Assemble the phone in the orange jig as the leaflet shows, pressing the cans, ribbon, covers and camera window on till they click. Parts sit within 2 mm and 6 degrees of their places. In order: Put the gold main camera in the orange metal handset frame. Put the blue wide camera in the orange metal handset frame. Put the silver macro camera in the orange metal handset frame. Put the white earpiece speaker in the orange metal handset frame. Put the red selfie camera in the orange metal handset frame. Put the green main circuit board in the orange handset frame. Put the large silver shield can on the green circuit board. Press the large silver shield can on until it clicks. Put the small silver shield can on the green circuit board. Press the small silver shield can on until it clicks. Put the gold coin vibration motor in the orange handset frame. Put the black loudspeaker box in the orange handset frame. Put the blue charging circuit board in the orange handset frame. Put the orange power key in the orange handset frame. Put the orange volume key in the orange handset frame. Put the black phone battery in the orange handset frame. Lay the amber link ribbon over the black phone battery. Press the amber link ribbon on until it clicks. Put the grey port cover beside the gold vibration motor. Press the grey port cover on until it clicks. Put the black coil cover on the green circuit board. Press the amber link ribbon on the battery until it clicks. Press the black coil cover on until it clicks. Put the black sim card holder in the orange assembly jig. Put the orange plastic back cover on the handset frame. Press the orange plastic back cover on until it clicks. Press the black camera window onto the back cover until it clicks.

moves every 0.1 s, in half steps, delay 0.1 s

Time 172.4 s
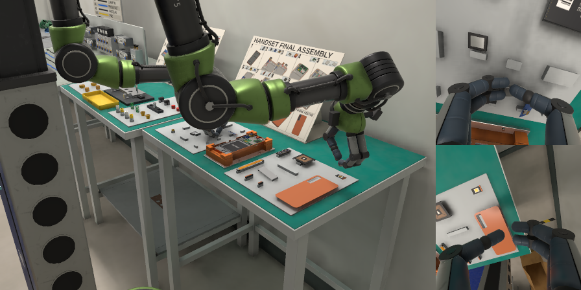C526 R573608449500600500537500407010t500486629i512513631m488513631e495555416 L500632545500600500568500573002t500510629i512493630m488489631e409558501

L497488497500498500500
L504482493500492500500
L512474487500482500500
L525462474500466500500
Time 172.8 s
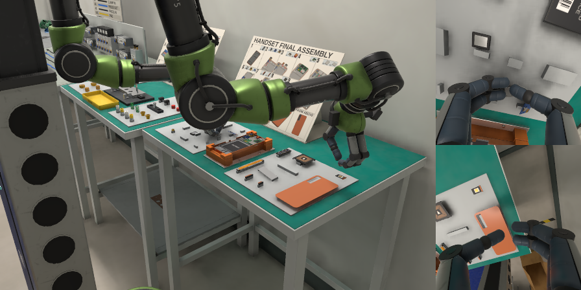C526 R573608449500600500537500407010t500486629i512513631m488513631e495555416 L500630544500600500566500575002t500510629i512493630m488489631e408558501

L537452461501450499500
L548454452501440499500
L551464446501434499500
L551478446500432500500
